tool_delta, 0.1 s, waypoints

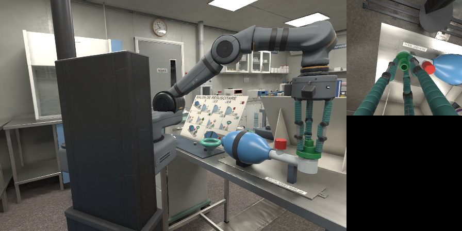R 392 180 523, 0 100 -1, -100 0 -1, 34. Base. Camera 1199, -1 15 99, 100 4 0

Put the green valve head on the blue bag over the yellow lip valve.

R501500504500500500490 B500501500
